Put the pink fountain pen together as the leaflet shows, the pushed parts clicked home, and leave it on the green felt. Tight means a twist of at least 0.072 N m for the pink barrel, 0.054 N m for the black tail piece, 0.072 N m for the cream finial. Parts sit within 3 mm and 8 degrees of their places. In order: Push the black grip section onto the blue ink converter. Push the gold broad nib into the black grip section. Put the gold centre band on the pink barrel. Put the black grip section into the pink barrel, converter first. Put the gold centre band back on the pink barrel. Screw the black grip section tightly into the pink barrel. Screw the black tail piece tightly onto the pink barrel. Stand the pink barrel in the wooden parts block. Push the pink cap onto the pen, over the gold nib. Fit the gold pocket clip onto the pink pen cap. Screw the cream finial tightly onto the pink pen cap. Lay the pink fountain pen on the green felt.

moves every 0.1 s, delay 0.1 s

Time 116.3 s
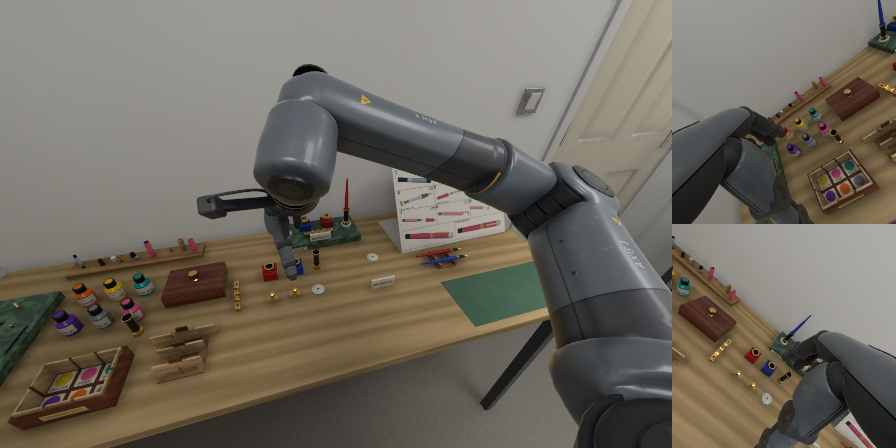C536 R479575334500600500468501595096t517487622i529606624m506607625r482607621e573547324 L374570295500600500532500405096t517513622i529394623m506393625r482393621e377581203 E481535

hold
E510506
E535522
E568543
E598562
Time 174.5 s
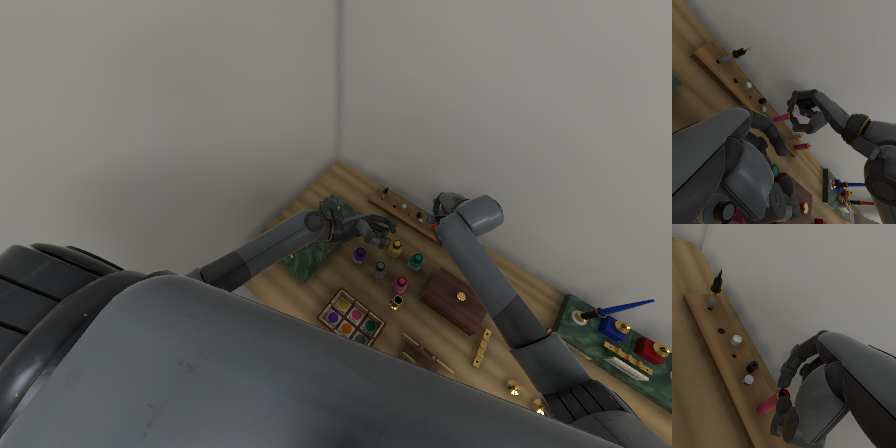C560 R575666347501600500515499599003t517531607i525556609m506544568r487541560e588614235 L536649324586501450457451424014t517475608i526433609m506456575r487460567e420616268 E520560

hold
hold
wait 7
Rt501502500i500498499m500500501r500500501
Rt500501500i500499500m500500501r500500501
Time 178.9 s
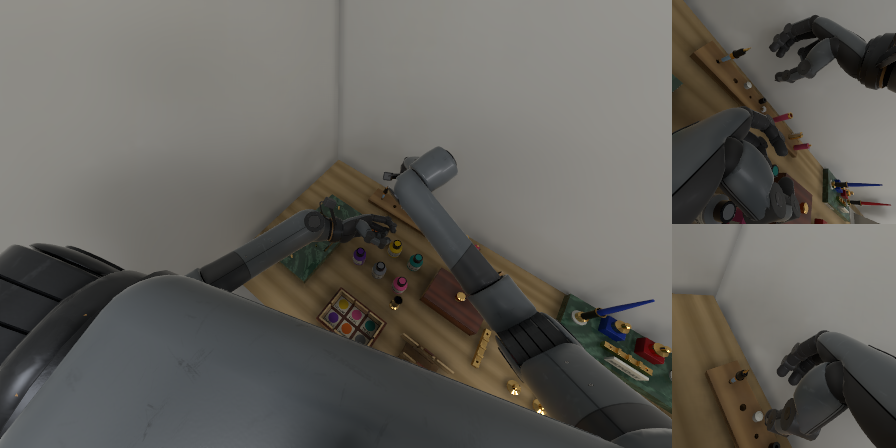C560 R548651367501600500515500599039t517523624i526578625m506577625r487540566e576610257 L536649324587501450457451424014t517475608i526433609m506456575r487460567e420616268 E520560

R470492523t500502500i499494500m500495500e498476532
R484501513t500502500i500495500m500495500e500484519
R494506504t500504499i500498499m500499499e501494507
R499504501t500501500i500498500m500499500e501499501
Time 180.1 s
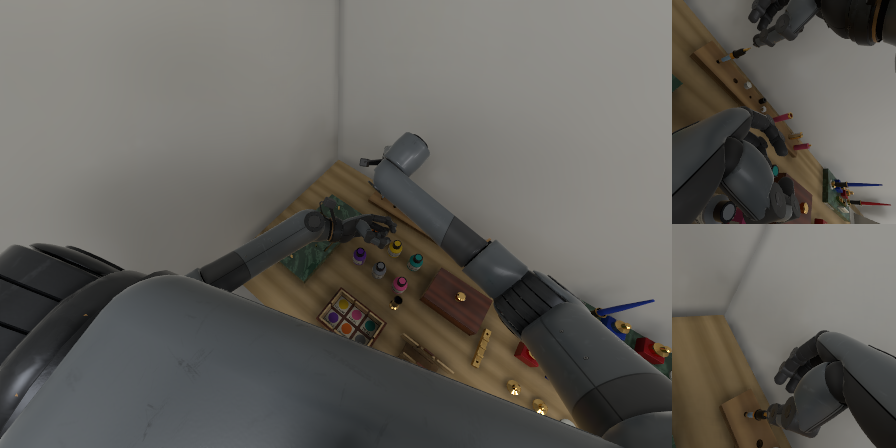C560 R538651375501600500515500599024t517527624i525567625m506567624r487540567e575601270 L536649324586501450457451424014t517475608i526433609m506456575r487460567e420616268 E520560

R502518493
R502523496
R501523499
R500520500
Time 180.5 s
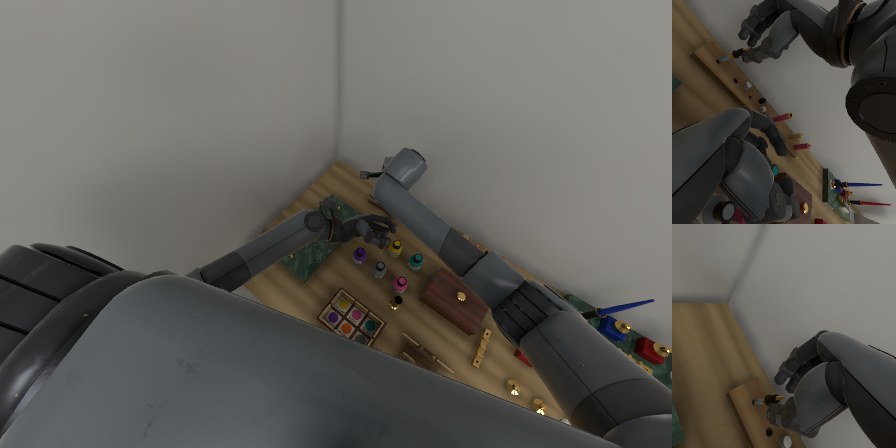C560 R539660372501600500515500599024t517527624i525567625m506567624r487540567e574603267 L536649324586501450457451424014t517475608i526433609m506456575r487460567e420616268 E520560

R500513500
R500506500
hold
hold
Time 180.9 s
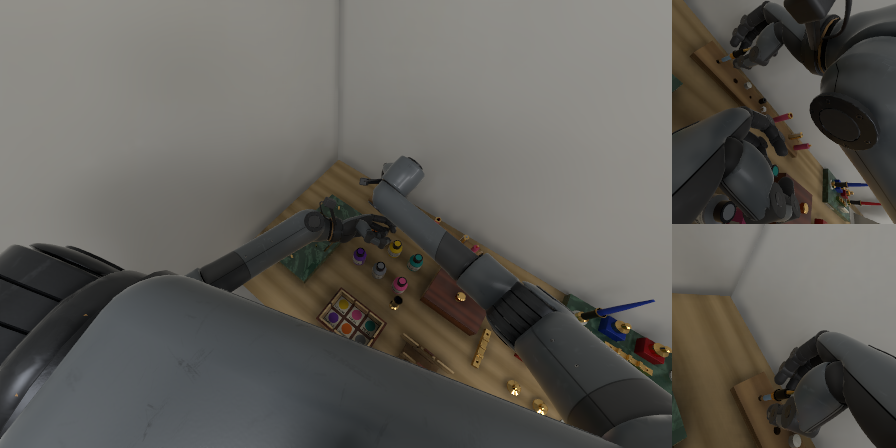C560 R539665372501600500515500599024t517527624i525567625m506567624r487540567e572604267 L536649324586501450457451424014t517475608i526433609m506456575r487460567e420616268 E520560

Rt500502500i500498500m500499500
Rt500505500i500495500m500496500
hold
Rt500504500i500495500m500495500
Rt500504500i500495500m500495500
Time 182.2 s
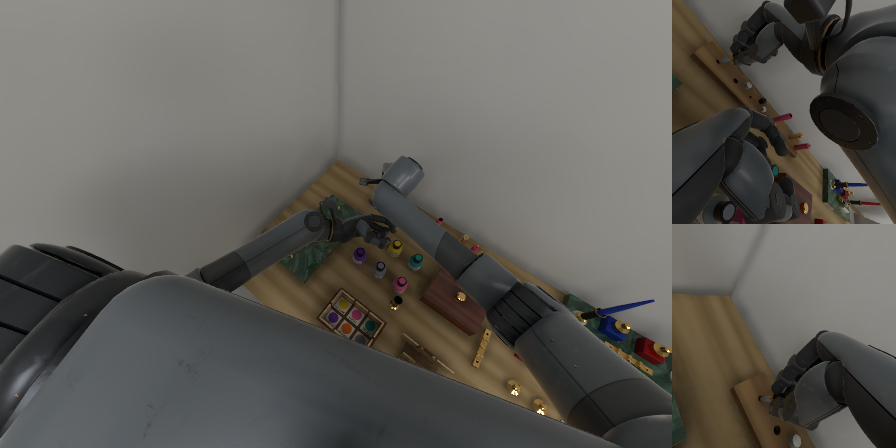C560 R539665372501600500515500599005t517534624i524555625m506556625r487540567e572604267 L536649324586501450457451424014t517475608i526433609m506456575r487460567e420616268 E520560

Ri500497499m500497499r500500497
R499500500t501510497i500494498m500495498r500500497
R499500502m500494498r500500497
R499500504t501509498m500495499r500500497
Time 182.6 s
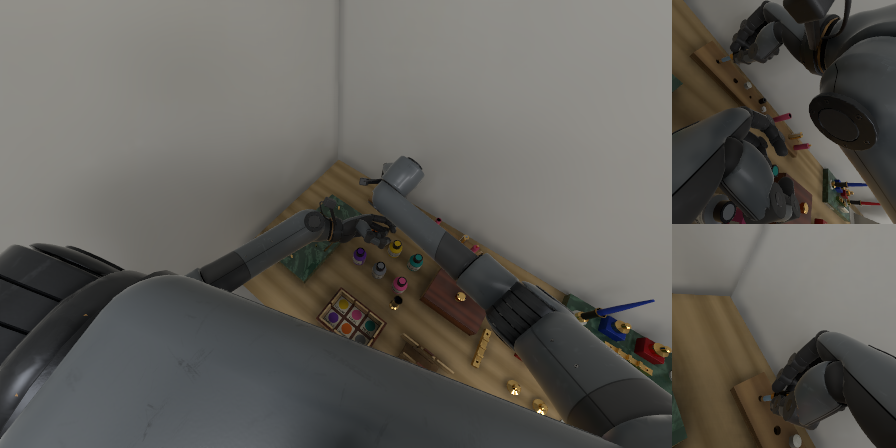C560 R539665372501600500515500599003t517536623i524555624m506556624r487540563e572604267 L536649324586501450457451424014t517475608i526433609m506456575r487460567e420616268 E520560

R499499504t501507498i500496499m500496498r500500497
R499499505
R499500505m500497498r500501497
R499499505
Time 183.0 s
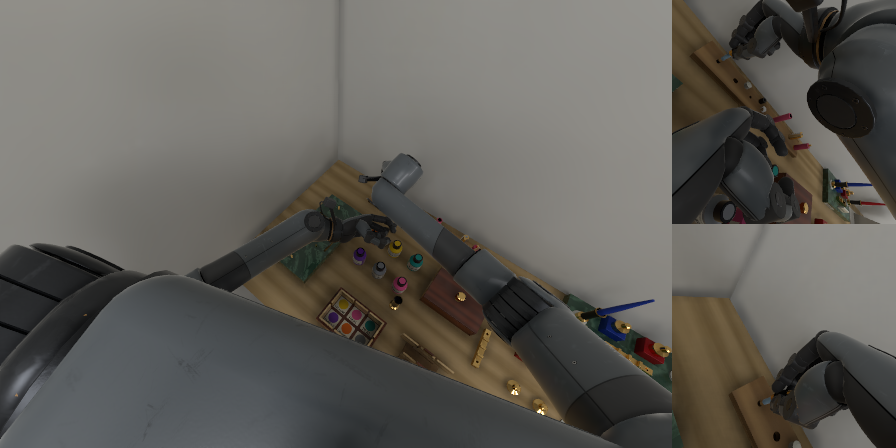C560 R538665375501600500515500599002t517537623i524556625m506556624r487540559e571603269 L536649324587501450457451424014t517475608i526433609m506456575r487460567e420616268 E520560

R500499504
R500500503
Rm500496498r500501499
hold
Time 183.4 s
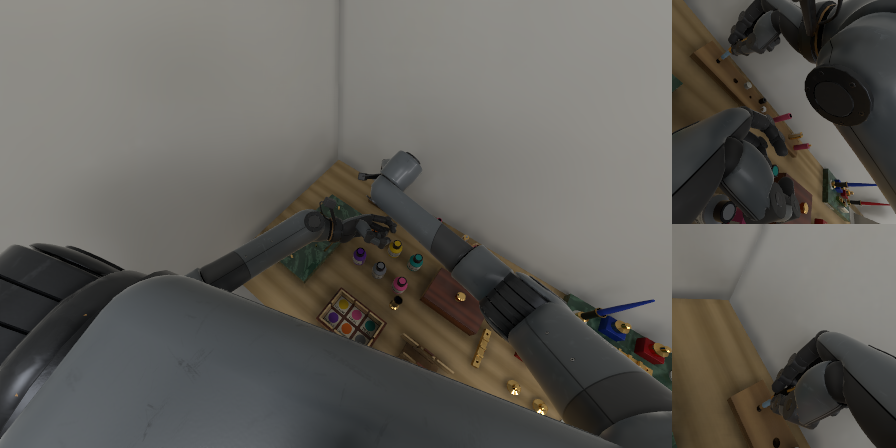C560 R538665376501600500515500599002t517537623i524556625m506557624r487541558e570602270 L536649324587501450457451424014t517475608i526433609m506456575r487460567e420616268 E520560

R500499500
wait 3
Lt500502503i500497505m500500503
Lt500511511i501485513m500496519
Lt500525516i502471516m500478540
Lt501530512i503466509m500453545
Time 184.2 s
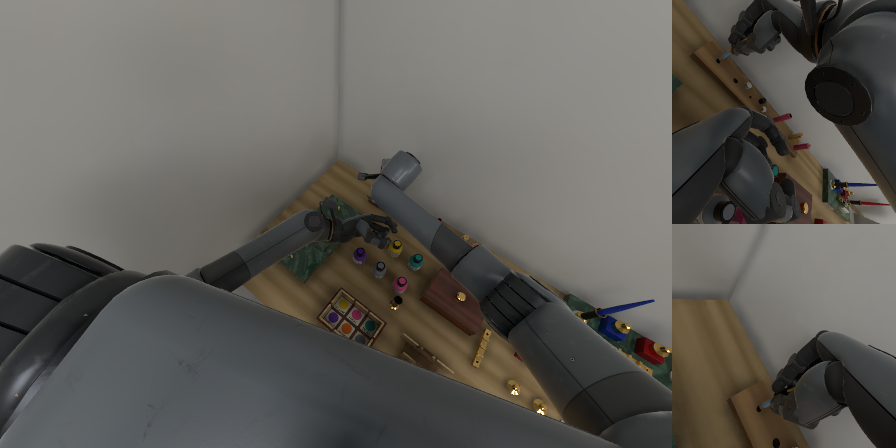C560 R538664376501600500515500599002t517537623i524556625m506556624r486542557e570602270 L536649324586501450457451424018t517477611i526428615m506456580r487460567e420616268 E520560

Lt500528503i502478502m500449530
Rt500506498i500495498 Li501490498m500458511
Li500497499m500476501
hold
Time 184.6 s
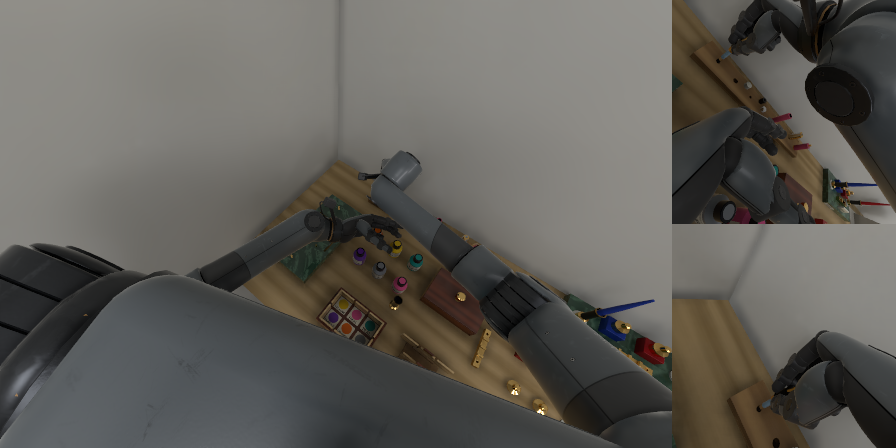C560 R538664376501600500515500599002t517537623i524556625m506556624r486542557e570602270 L536649324586501450457451424093t517510622i529396624m506405625r487460567e420616268 E520560

hold
hold
hold
R500494500 Lt500488502i499509501m500504499
R500487500 Lt500482502i499511501m500510499
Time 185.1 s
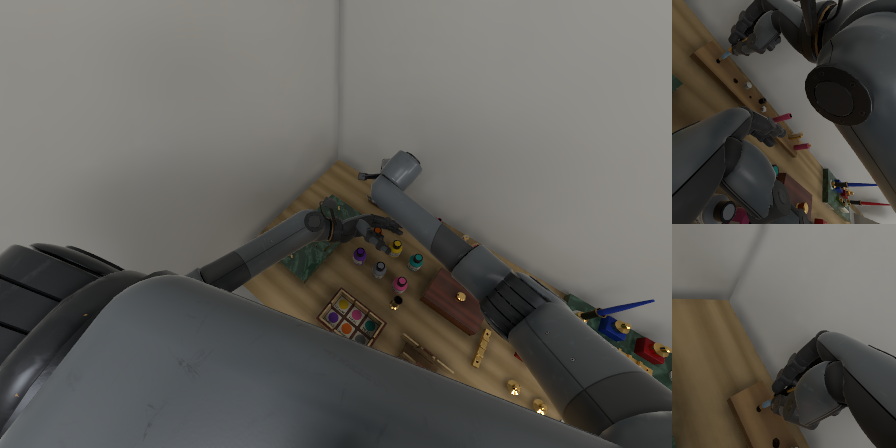C560 R538664376501600500515500599002t517537623i524555625m506556624r486542557e570602270 L536649324586501450457451424096t516512621i529394623m506393625r487460567e420616268 E520560

R503482497500498500500 Lt500482502i499513501m500511500
R507480493500497500500e518498495 Lt500486500i499512500m500513500
R518481484500494500500 Lt500488500i499512500m500513500
R530482475500490500500 Lt500488500i499511500m500512500
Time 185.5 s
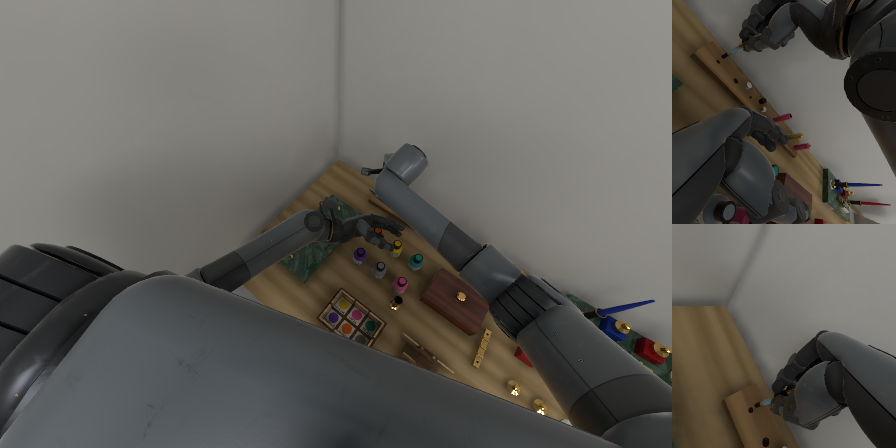C560 R540657375501600500513500599003t517537623i524555624m506556624r486542557e575602269 L536649324586501450457451424071t517494624i528408625m506405625r487460567e420616268 E520560

R536483471500488500500t501508498m500495498 Lt500487500i499512500m500512500
R536483470499488500500t501509498i500495499m500494498 L501500499501500500500i499512500m500512500
R535483470499488500500m500494497 L500500500t500498500i499510500m500512500
R536483471499488500500e540486470 Lt500499500m500505500
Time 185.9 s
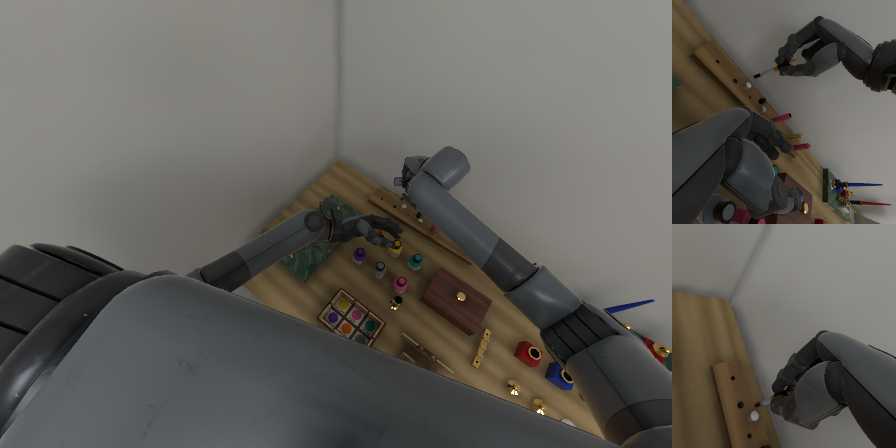C560 R553650363501600501497499600002t517537623i524555625m506556625r486542557e591602257 L536649324586501450457451424042t516480624i526423625m506420624r487460567e420617268 E520560

R536483471499488500500t501509497i500494498e538482470 Lt500499500m500505500
R535484471499489500500r500501500e533481470 Li500502500m500501500
R528490476500491500500e525484475 Lt500499500i500501500m500502500
R520497484500493501500 Lt500498500i500501500
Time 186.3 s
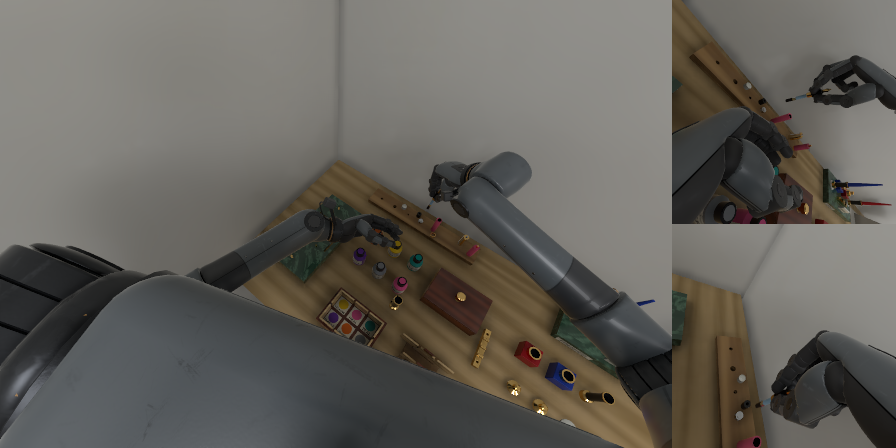C560 R569642350502600501479500598002t517537623i524555625m506556625r486542557e607595243 L536649324586501450456452424034t517479624i526429625m506428624r487460567e420616268 E520560

R510502492499496501500 Lt500499500i500499500m500501500
R503504498499498500500
R500504501
hold
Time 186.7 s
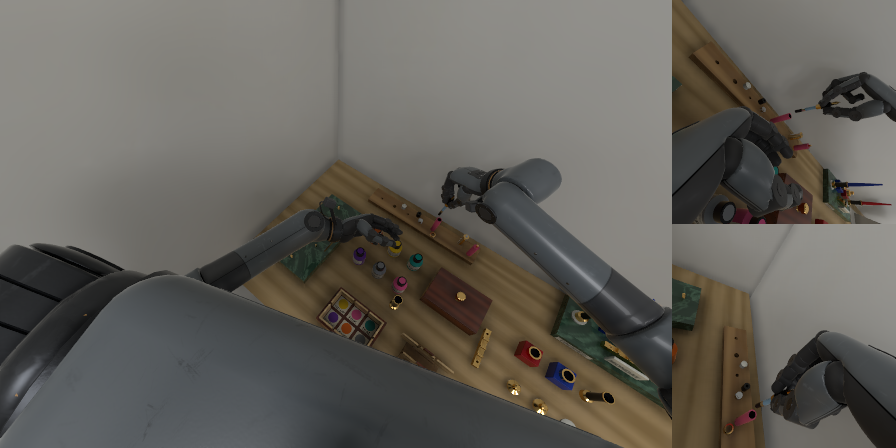C560 R574642346501600500472500596002t517537623i524555625m506556624r486543557e612592239 L536649324586501450457452424032t517478624i526429625m506429624r487460567e420616268 E520560

hold
hold
R500501494498500499500
R499503490496500497500
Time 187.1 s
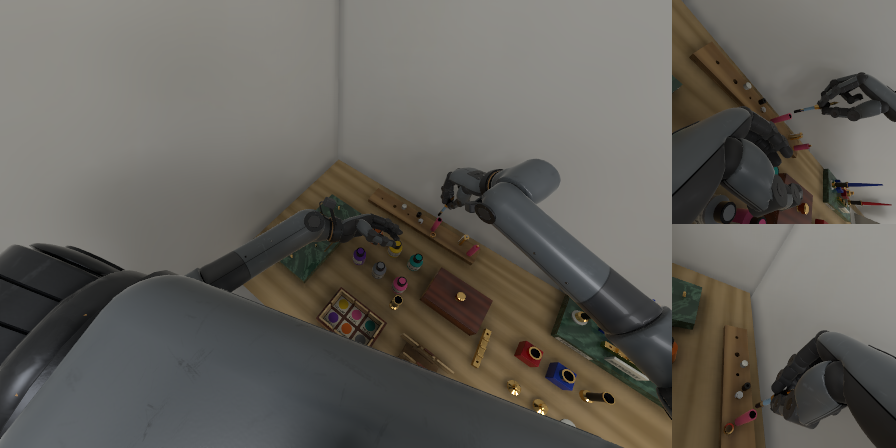C560 R574642346501600500472500596002t517537623i524555625m506556624r486543557e612592239 L536649324586501450457452424032t517478624i526429625m506429624r487460567e420616268 E520560

R499507489496500497500
R499510490496500498500
R500516493
R500519498
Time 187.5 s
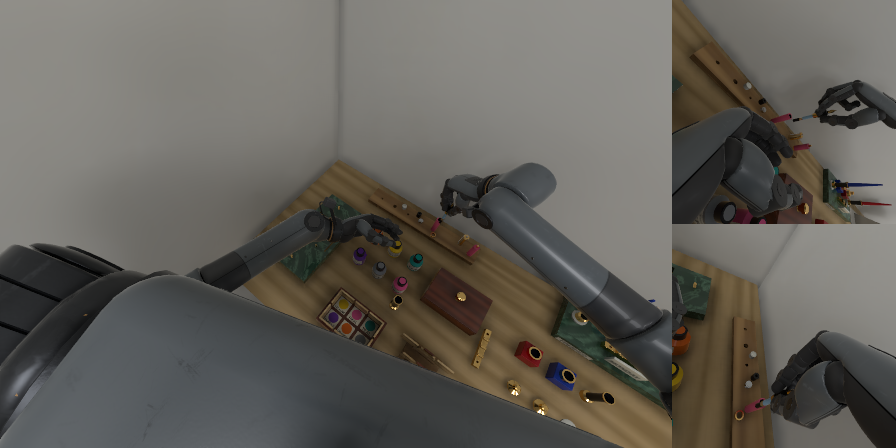C560 R574645341505600495472507596002t517537623i524555625m506556624r486543557e612592238 L536649324586501450457452424032t517478624i526429625m506429624r487460567e420616268 E520560

R500521500
R500520500
R500516500
R500512500
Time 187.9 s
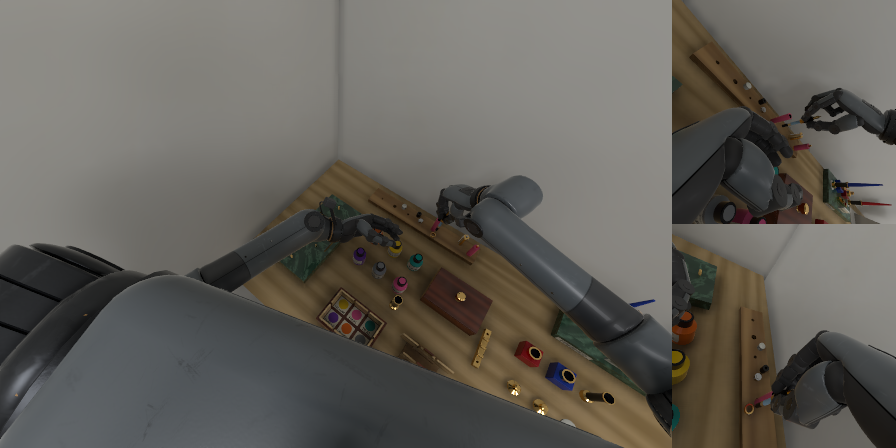C560 R574654340505600494472507596002t517537623i524555625m506556624r486543557e610595237 L536649324586501450457452424032t517478624i526429625m506429624r487460567e420616268 E520560

R500509500
R500506500
R500502500
hold
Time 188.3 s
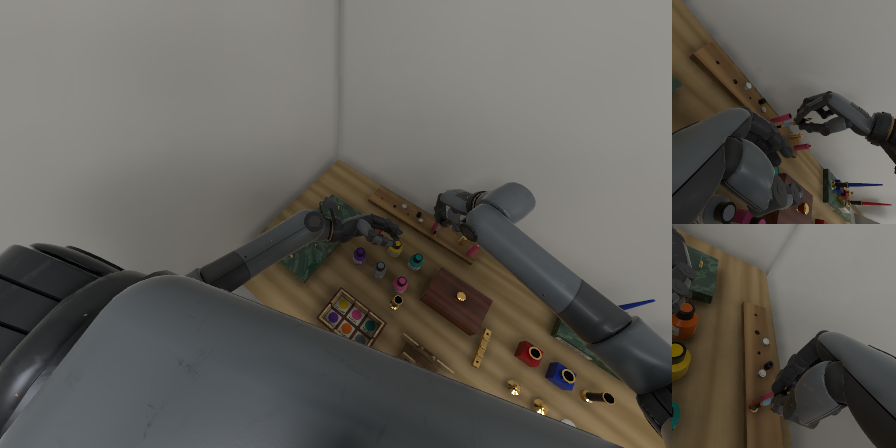C560 R574658341505600494472507596002t517537623i524555625m506556624r486543557e609596238 L536649324586501450457452424032t517478624i526429625m506429624r487460567e420616268 E520560

hold
R500502500
R500504500
R500505500
R500505500
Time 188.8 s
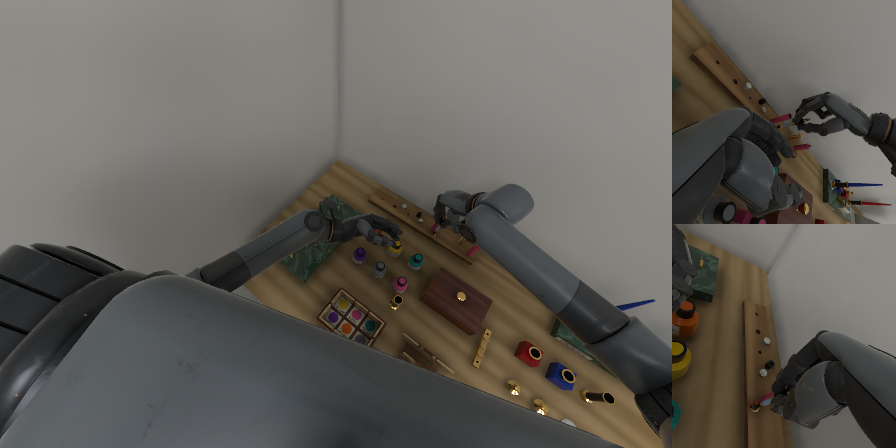C560 R574659341505600494472507596002t517537623i524555625m506556624r486543557e608597237 L536649324586501450457452424032t517478624i526429625m506429624r487460567e420616268 E520560

R498504501
R495502502
R494500504
R494500504
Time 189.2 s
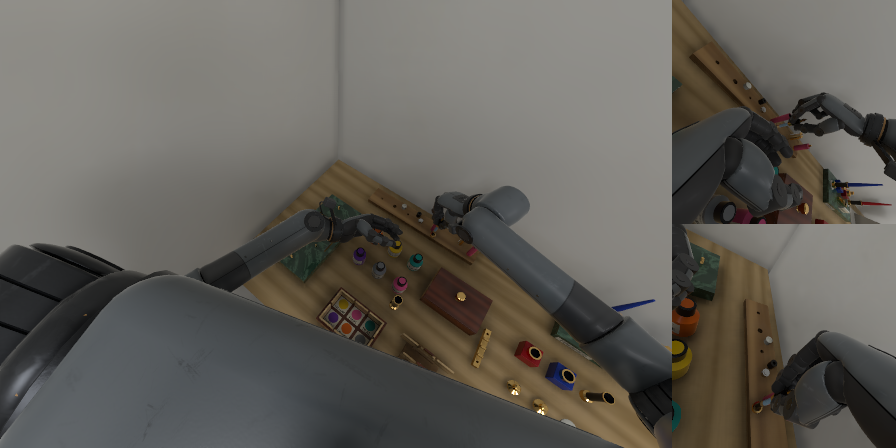C560 R573661341505600494472507596002t517537623i524555625m506556624r486543557e607598238 L536649324586501450457452424032t517478624i526429625m506429624r487460567e420616268 E520560

R494500505
R493500505
R494500506
R495500506
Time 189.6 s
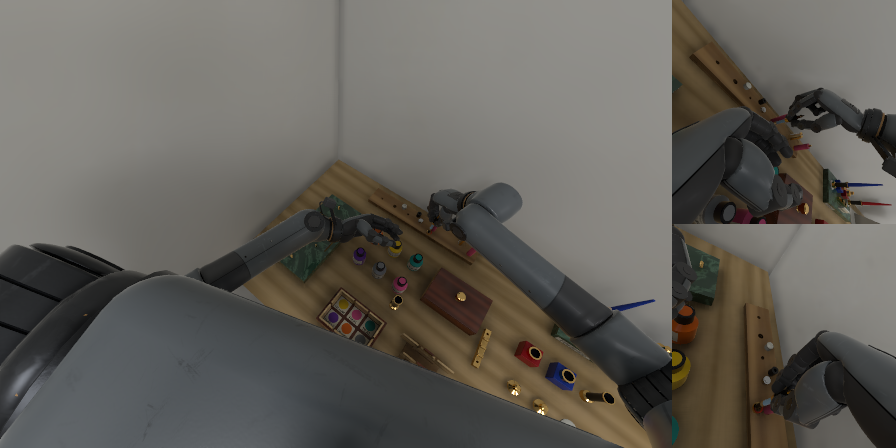C560 R570661343505600494472507596002t517537623i524555625m506556624r486543557e606599240 L536649324586501450457452424032t517478624i526429625m506429624r487460567e420616268 E520560

R496500507
R497499507
R498498505
R499497503
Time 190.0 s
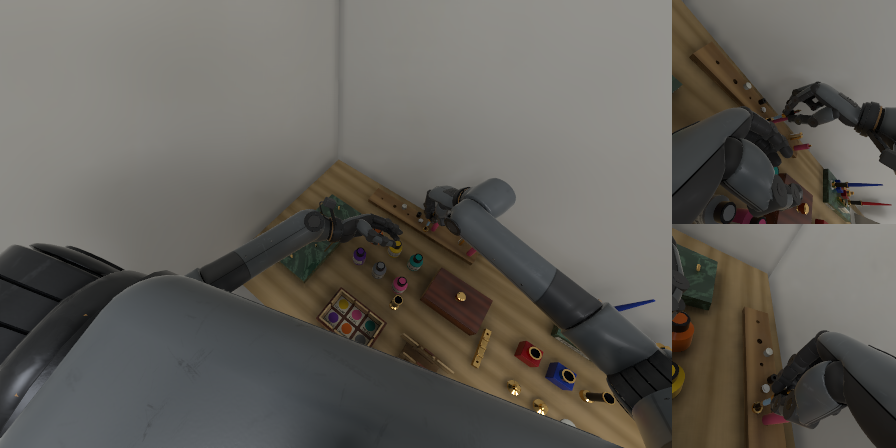C560 R569661346505600494472507596002t517537623i524555625m506556624r486543557e604599243 L536649324586501450457452424032t517478624i526429625m506429624r487460567e420616268 E520560

R499494501
R500492500
R500493500
R500494500
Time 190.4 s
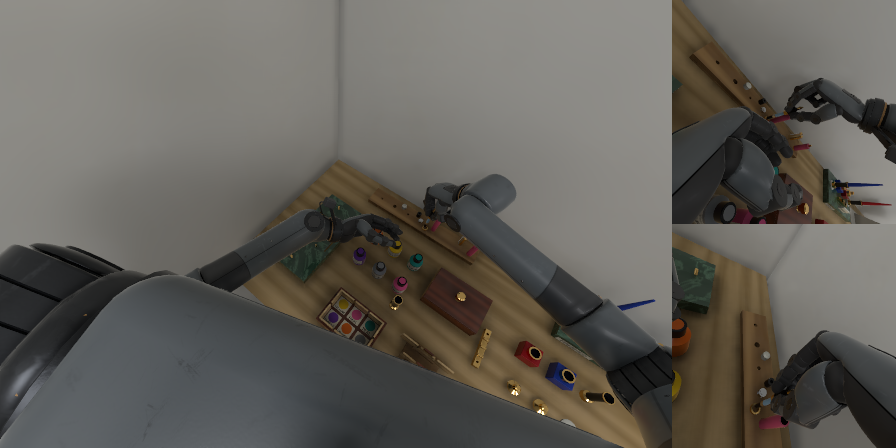C560 R568659347505600494472507596002t517537623i524555625m506556624r486543557e604598244 L536649324586501450457452424032t517478624i526429625m506429624r487460567e420616268 E520560

R500496500
hold
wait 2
Lt500504501i500495501m500504498
Lt500513502i501487502m500516487
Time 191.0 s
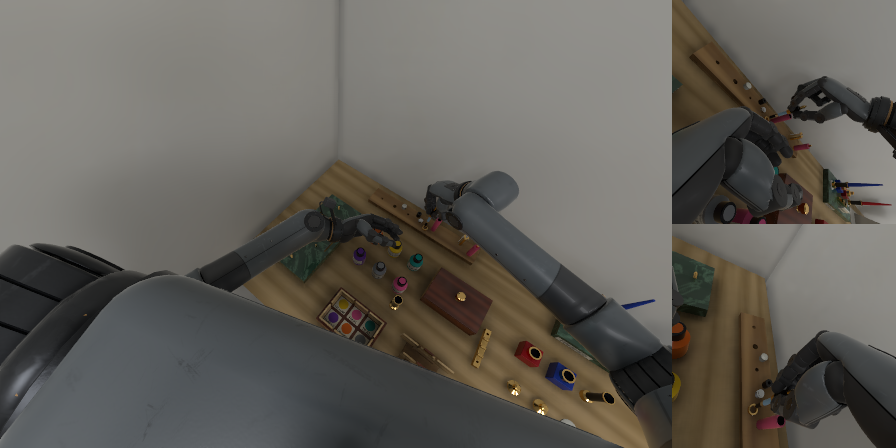C560 R568657347505600494472507596002t517537623i524555625m506556624r486543557e605598244 L536649324586501450457452424032t517478624i526429625m506429624r487460567e420616268 E520560

Lt500525501i502475501m500525470
Lt501528499i503474499m500523461
Lt501521497m500512468
Lt500513497i501490498m500503482
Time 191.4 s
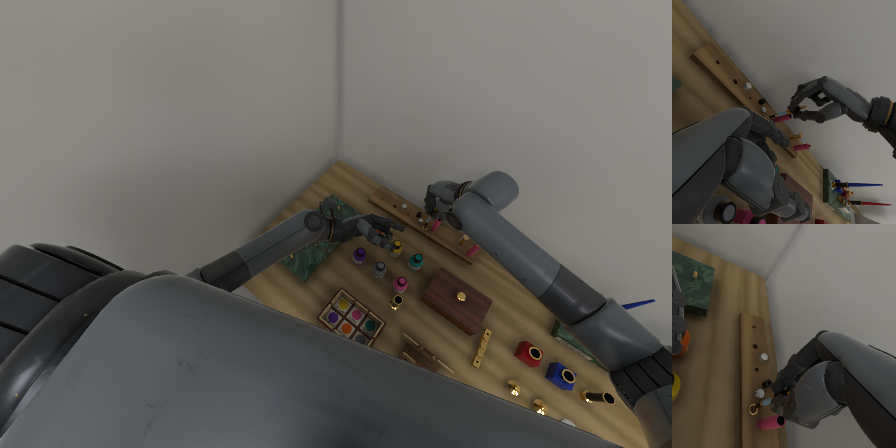C560 R568657347505600494472507596002t517537623i524555625m506556624r486543557e605598244 L536649324586501450457452424054t517500625i528406627m506453597r487460567e420616268 E520560

Lt500507498i501495498m500501492
Rm500493496 Lm500500495
Lm500500496
R500498499 L501499500501500501500t500498501i500501500
